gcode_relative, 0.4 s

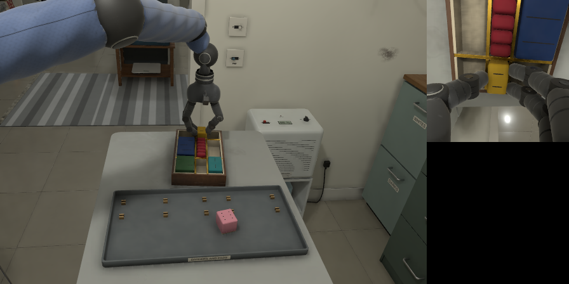R 897 197 69, -1 0 -100, -97 26 1, 25, tips 0 -24 176, 15 23 178, -15 23 178. Base. Camera 574 -820 677, 29 80 -53, 95 -31 6

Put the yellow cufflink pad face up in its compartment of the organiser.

G91 G1 X0.5 Y0.2 Z-6.1 A0.0 B0.0 C0.0 S28.8
M100 (thumb) 0.0 -12.9 3.4
M100 (index) 0.0 10.1 1.9
M100 (middle) 0.0 11.7 2.5
